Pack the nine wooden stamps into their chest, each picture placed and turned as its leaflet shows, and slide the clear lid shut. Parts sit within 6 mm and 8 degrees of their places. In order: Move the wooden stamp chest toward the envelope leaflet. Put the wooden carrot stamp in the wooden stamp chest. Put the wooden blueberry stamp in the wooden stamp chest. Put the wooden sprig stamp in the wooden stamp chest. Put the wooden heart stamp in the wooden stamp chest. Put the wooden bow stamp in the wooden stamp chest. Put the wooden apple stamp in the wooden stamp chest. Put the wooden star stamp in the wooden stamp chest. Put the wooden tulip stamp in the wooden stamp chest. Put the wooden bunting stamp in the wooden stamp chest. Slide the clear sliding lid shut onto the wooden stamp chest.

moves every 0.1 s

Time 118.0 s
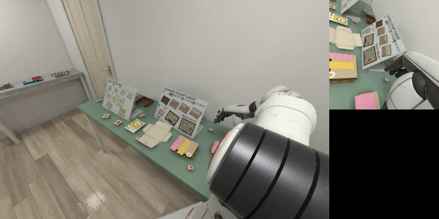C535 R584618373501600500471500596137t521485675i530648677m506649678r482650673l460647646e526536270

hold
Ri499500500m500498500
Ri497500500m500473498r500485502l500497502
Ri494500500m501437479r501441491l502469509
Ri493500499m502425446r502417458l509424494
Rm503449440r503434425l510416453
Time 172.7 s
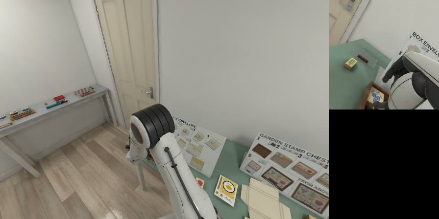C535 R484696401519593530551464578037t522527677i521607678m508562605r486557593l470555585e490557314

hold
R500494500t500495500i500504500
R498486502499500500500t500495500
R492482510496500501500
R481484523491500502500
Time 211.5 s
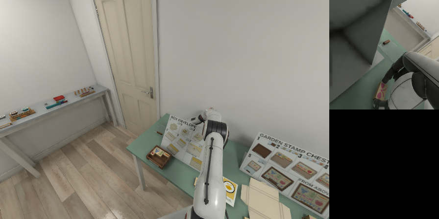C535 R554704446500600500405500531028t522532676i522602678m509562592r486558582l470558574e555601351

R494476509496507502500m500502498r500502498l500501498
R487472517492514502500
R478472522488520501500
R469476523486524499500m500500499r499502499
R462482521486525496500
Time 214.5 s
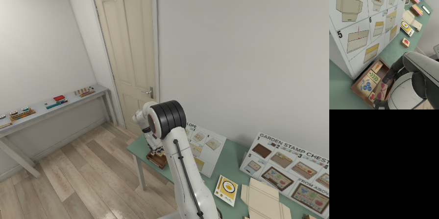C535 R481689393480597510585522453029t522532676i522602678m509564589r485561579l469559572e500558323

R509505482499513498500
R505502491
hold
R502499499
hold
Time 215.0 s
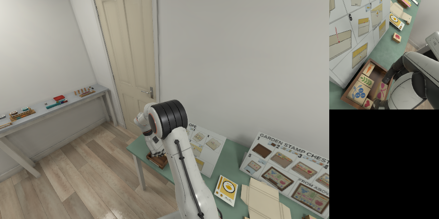C535 R483691389483598512579521443029t522532676i522602678m509564589r485561579l469559572e501558323

R503500499t501510499i500491499
R505502499501500501500
R507504499
R506504500501500501500
R504506500
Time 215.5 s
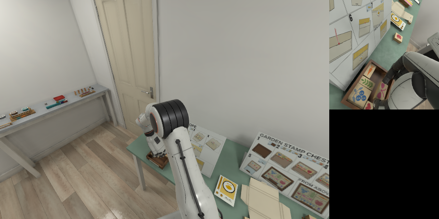C535 R485692389482597513579522443029t522533677i521602678m509564589r485561579l469559572e502557323

R503510499501500500500
R502512499
R501511499
R500510500
R500509499
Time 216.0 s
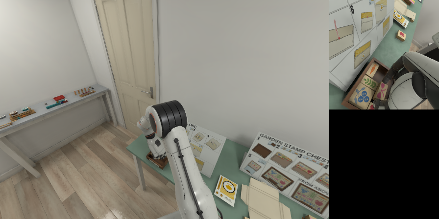C535 R486699389482597514579523443029t522533677i521602678m509564589r485561579l469559572e501560325

R501506499
R502503500
R502501500
R501500500
hold
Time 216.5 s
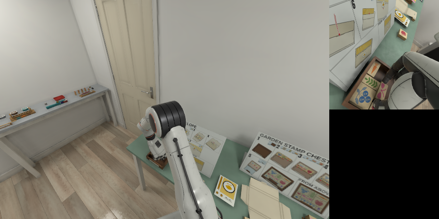C535 R486701390482597514579523443029t522533677i521602678m509564589r485561579l469559572e501561326

hold
hold
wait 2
R502500500
hold
hold
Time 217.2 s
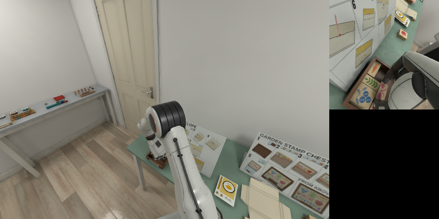C535 R486701390482597514579523443029t521533677i521602678m509564589r485561579l469559572e501561327

Rt501507499i502492499
Rt500503500i500497500
Rt500499500i500501500
Rt500499500
Rt500499500i500502500
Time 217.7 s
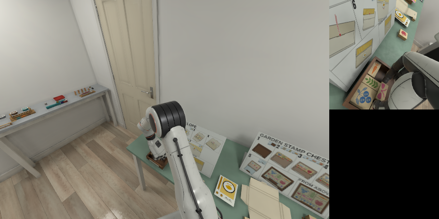C535 R486701390482597514579523443032t521531677i521604678m509564589r485561579l469559572e501561327

Rt501498500i500502500
Rt501495500i500504500m500500502r500499501l500499501
Rm500499508r500498506l501498505
Ri500501500m500499508r500498505l500498504
Rm500500509r500498509l501498507
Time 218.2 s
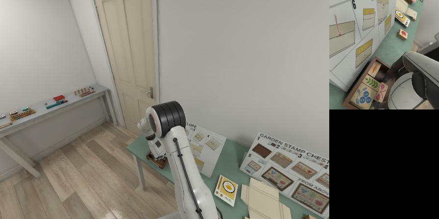C535 R486701390482597514579523443038t521526677i521608678m509562596r486559584l469557576e501561327

R501499499501500501500m500500508l501499505
R499498499504500505500m500499507r500499507l501500504
R497497499506500509500r500500503l501500502
R497497499505500507500r500500503l500500502
R497498501l500500502
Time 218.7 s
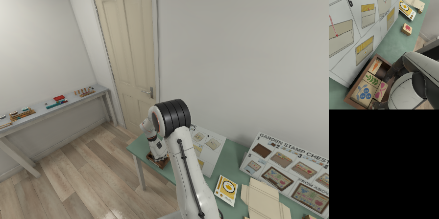C535 R484701390473594521576534445037t522526677i521607678m509561605r486557593l469556583e503557323

Rl501500502
Rl501499501
R502497498i501499500
R503494498
R503490498
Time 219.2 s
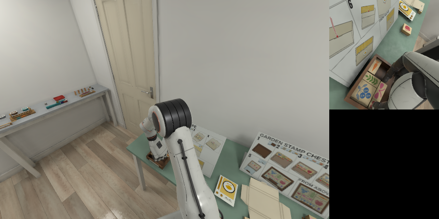C535 R484699390473594521576534445037t522526677i522607678m509561605r486557594l470555584e504557322

R502487498
R501491499
hold
R501499499
hold
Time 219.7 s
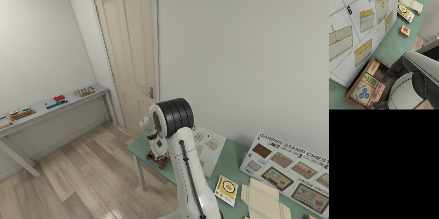C535 R485696390473594520577534445037t522526677i522607678m509561605r486557594l470555584e505555321

R501498499t500499500i500501500
R501492500500498500500t500496500i500505500
R502485500501494499500
R506484499504485498500
R509487499507475497500
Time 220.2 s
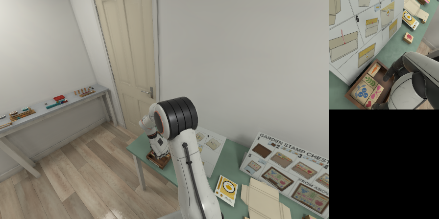C535 R486691390471594519585534460043t522522677i522611678m509562605r486557594l470555584e506552317

R512491498508468496500
R513495498508465496500
R513497498507463495500
R513498498506463495500
R513500497506462496500
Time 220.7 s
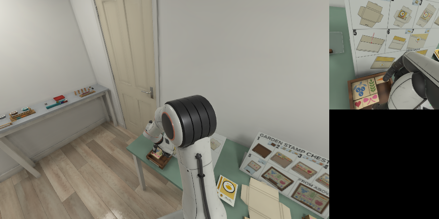C535 R492689389468594509591529529043t522522677i522611678m509562605r486557594l470555584e512544305

R514501496506462496500
R514500494505463496500
R514500493504462496500
R514500491503463496500
R514500490503463496500
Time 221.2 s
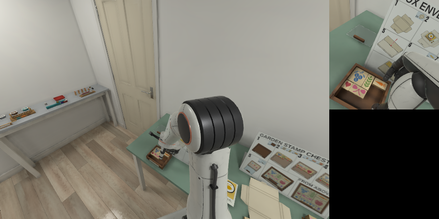C535 R499690385473596494549519585043t522522677i522612678m509562605r486557594l470555584e519540298

R515499489504463496500
R516499487504463496500
R518498485504463496500
R521498483504463497500
R527500478503462498500
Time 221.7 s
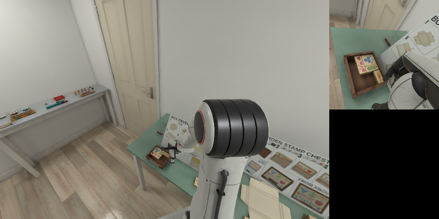C535 R510689376489599487481511598043t522522677i522612678m509562605r486557594l470555584e527539294

R533501474503462498500
R540503470503465499500
R547505465503466499500
R553506462503470500500
R556507461503474500500
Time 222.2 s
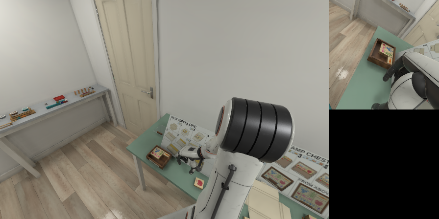C535 R535691358498600493426503568043t522522677i522612678m509562605r486557594l470555584e537539294

R553509463503478499500
R547509467503482499500
R537508474503487499500
R526507481501491499500
R514504489499495498500
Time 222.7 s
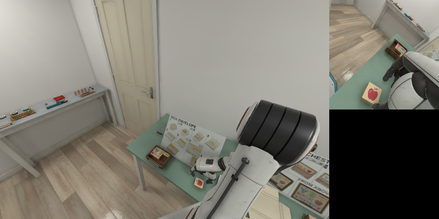C535 R555695344498600501411498546044t522522677i522612678m509562605r486557594l470555584e550542295

hold
hold
R500500501
hold
hold
R500500501
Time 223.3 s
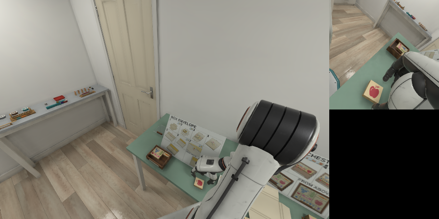C535 R555695344500600500411500545044t522522677i522612678m509562605r486557594l470555584e550542295

hold
R500500500
hold
hold
R496505498
R492510496
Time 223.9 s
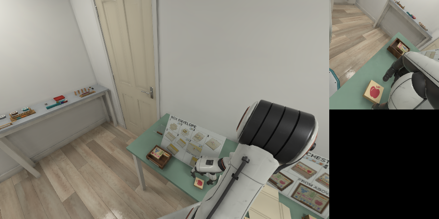C535 R555696344500600500411500545044t522522677i522612678m509562605r486557594l470555584e551543296

R492512496
R493512497
R496511498
R498510499
R499507499
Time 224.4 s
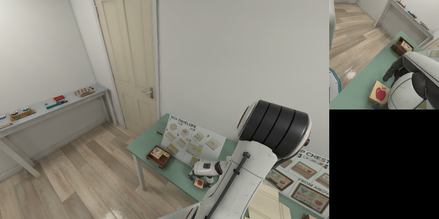C535 R552703343500600500411500545044t522522677i522612678m509562605r486557594l470555584e554545300

R499504499
hold
R500500500
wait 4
R499499499
hold
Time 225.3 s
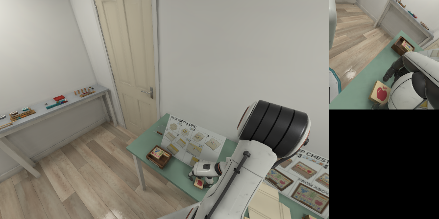C535 R552704343500600500411500545044t522522677i522612678m509562605r486557594l470555584e555546301

hold
hold
R500500501t500508500i500495500
hold
R500500501t500507500i500495500
Rt500506500i500495500
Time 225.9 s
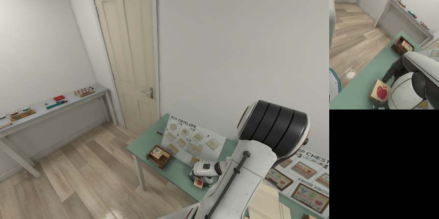C535 R552704343500600500411500545034t522529677i522607678m509562605r486557594l470555584e555546301

Ri500495500
Rt500505500i500495500
Rt500503499i500498500
Rt500507498i500494499m500500498r500500497l500500498
Rt501510498i501490498m500499495r500500496l501501496
Rt501510498r500500496
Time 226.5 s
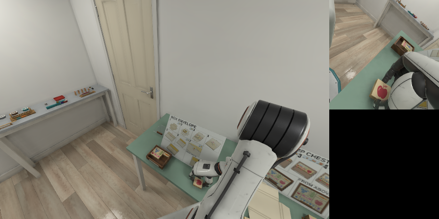C535 R552704343500600500411500545028t522533677i522603678m509561603r486557592l470556582e555546301

Rt501511498i501489498m500500495r500500496l501501496
Rm500500495r500500496l501501497
R499498500m500500496r500501496l501501497
R498490501m500500496r500501496l500501497
R494482505499502500500m500500496r500501496l500501497
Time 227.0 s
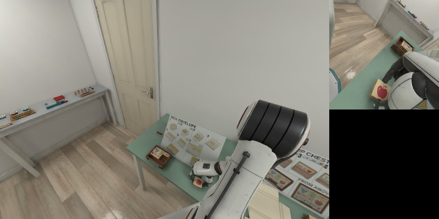C535 R552702343500600500411500545027t522533677i521603678m509561595r486558585l470558576e553545300

R484478514495508499500t500511498m500500496r500501496l500501497
R472477524492514497500m500501497r500501496l500501497
R461479533492519496500
R455483538494524496500m500502498r499502498
R452488540497527497500
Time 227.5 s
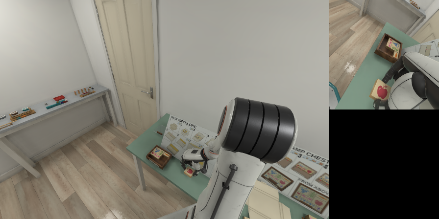C535 R538692355504599487425512565028t521533677i521603678m509562591r486559580l469559573e537539293

R453491539500528498500
R455494537503531498500
R457497535506535498500
R463498528507537498500
R469498520506537498500
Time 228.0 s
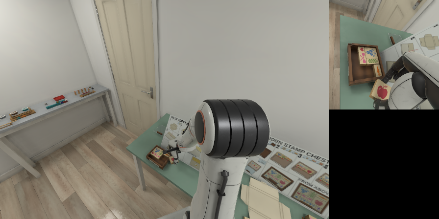C535 R512691377501599486482514597029t521533677i521603678m509563589r486560580l469559572e526539294

R473496515506536498500
R475496514507536497500
R477500509507534497500
R481504504506530497500
R486505501505523497500
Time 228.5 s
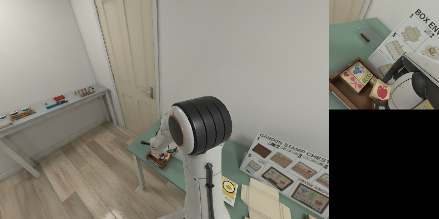C535 R499691384499600498546502589029t521533677i521603678m509563589r486560580l469559572e514542299

R491504500503515498500
R496502500502508499500
hold
hold
hold
hold
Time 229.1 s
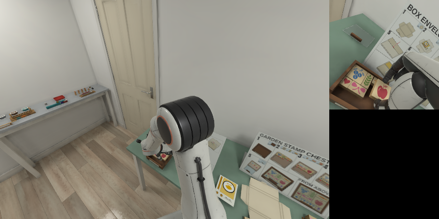C535 R496692384501600501559498581029t521533677i521603678m509563589r486560580l469559572e509544302

hold
R502500499
hold
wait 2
R499500500
R497502501500500501500
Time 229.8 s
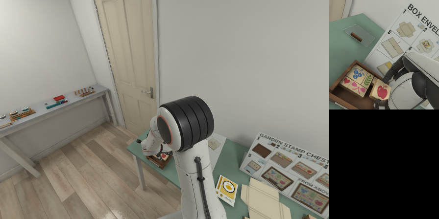C535 R496693384501600501559499581029t521533677i521603678m509563589r486560580l469559572e509544302

R497504501
R498505500
R499507500
R501508500
R501508500
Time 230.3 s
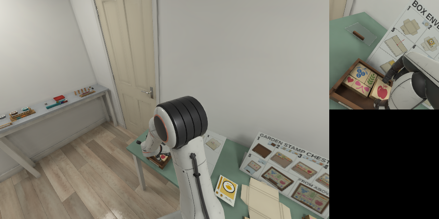C535 R495697385501600501559499581029t521533677i521603678m509563589r486560580l469559572e507545305

R501507499
R501504499
R501502499
hold
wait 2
Rt501505499i501495499
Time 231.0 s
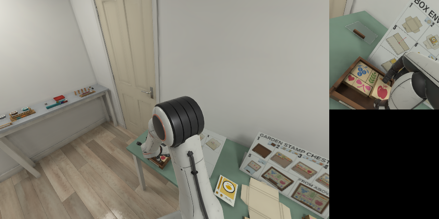C535 R495699384500600501559499581029t521533677i521603678m509563589r486560580l469559572e506547307

Rt501500500i500499500
Rt500499500i500501500
Rt500499500i500502500
Rt500498500i500502500
Rt500497500i500502500
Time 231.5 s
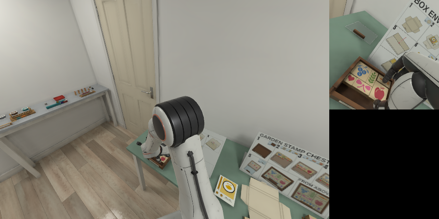C535 R495699384500600501559499581033t522531677i521605678m509563589r486560580l469559572e506547307

Rt500495500i500502500m500499506r500497504l500499502
Ri500501500m500499508r500498509l501497508
Rm500500509r500500507l500498505
Rm500500509r500500504
R501500499502501499500m500499507r500500503l501498504
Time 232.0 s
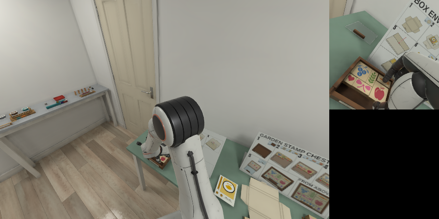C535 R495699385501600501559499581037t522527677i521607678m509562602r486558588l469557578e506547307

R502501499506501496500
R502502499509500494500m499500502r500500503
R500501498510500493500r500500503l501500502
R499501498510500492500
R500502499511500492500r500499502l500501502
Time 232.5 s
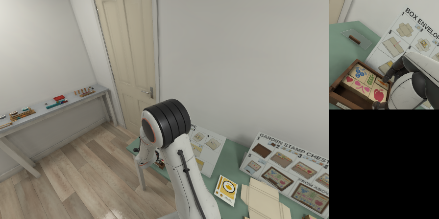C535 R496700385513598518558478579037t522526677i522607678m508562605r486558593l470555584e499550309

R501502500510500493500
R501501500508500495500
R501500501505500497500
hold
R501499500t500502500
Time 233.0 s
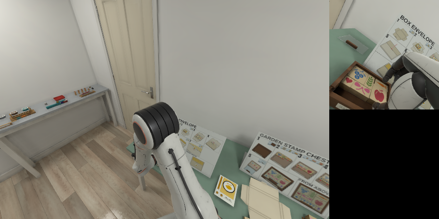C535 R496700386519594527556467576039t521524677i522607678m508562605r486557594l470555585e493554312

R500496498t500503500
R499492497
R499488498t500503499
R500489499t500501500
R501494499t500499500
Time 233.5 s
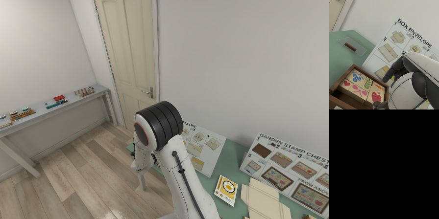C535 R496696385519594527556467576036t521527677i522607678m508562605r486557594l470555585e495551309

hold
hold
R504491498500502500500t500503500i500497500
R510482496500505501500t500505500i500495500
R526479489499514503500t500505500i500495500
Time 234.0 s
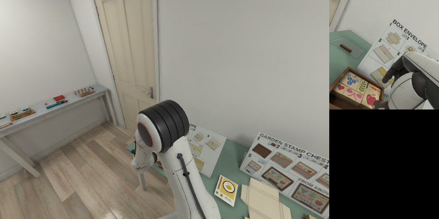C535 R499691384520595526561467572031t521530677i522604678m508562605r486557594l470555585e498549306

R542483481497523504500t500505500i500495500
R553489476497529505500t500501500i500498500
R558494472497533506500t500505499i500494499m500500499r500500498l501500498
R561498469496536505500t500500499i499499500m500500501r500500499l501500500
R562500467495536505500t500503499i500496499m500500499l500500499
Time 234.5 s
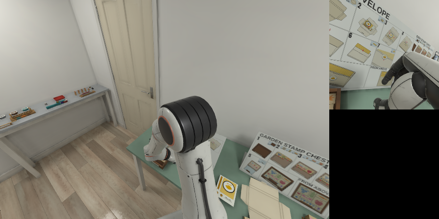C535 R529687369519598509594479526025t521534676i522600678m509561605r486557593l470555584e510543301

R561502466496536505500t500500501i500499500m500500501r500500501l500500501
R559502464497536504500t500501501i500497500
R558503462497538503500t500504499i500494499m500500497r500501497l501501498
R557503461497538503500t500499500i499500500m500501501r500500501l501500500
R555503460497538503500t500498500r500500501l500500501
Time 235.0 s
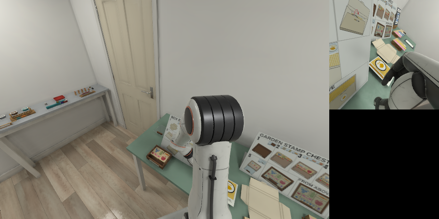C535 R557688350510599495593489466020t522537676i522595677m509561603r486557592l470556583e524542303

R551503459499538502500
R548503458500538501500
R546504457500538500500
R542504457501538499500
R538504458501537499500
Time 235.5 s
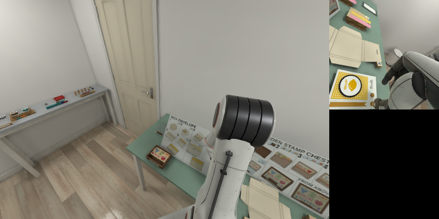C535 R584691325499600494543495410025t521535676i521599678m509562605r486557594l470555585e540543304

R536504457501538499500
R536505456502539498500
R532506457502537497500
R527507462502534497500
R520506471501526497500
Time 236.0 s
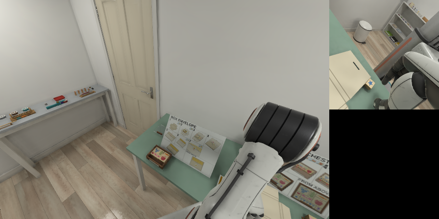C534 R601694304498600500476500403025t522535676i521599678m509562605r486557594l470555585e557546299

R514504479500518498500
R507502488500510499500
hold
R500500500499500499500
hold
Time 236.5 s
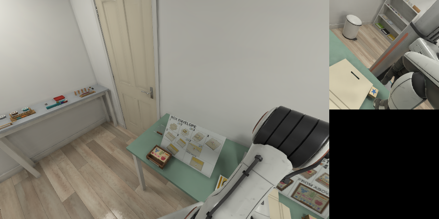C535 R604695300500600500464500407025t522535676i521599678m509562605r486557594l470555585e562547297

R499500500
R500503498
R502508495
R504512494500501500500
R503514494
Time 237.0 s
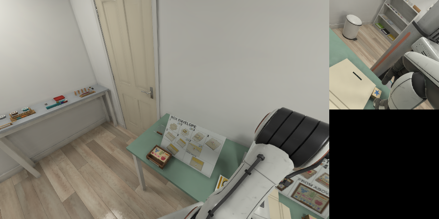C534 R605698298500600500463500407025t522535676i521599678m509562605r486557594l470555585e565549298

R502513496
R500511498
R500507500
R499505500
hold
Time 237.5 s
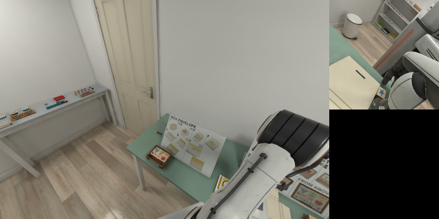C535 R605704297500600500463500407025t522535676i521599678m509562605r486557594l470555585e569552300

hold
R500500500
hold
Rt500503500i500496500
R499499500500501500500t500504500i500495500
Rt500504500i500495500
